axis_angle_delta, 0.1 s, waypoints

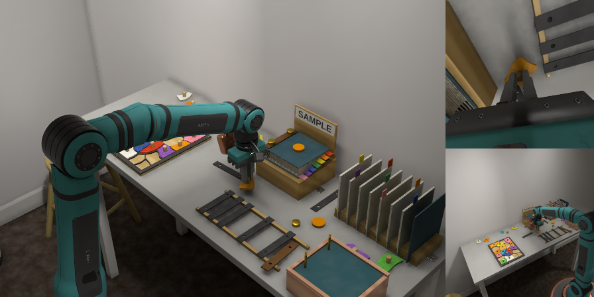R 666 -29 47, 0 0 -100, -99 13 0, 13. Base. Camera -379 -1063 1212, 55 60 -58, 72 -70 -4

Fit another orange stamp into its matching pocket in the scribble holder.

position: -1.4 4.4 2.5; rotation: 0.00 0.00 -1.00 16.7; gripper: 0.0
base: 0.0 0.0 0.0
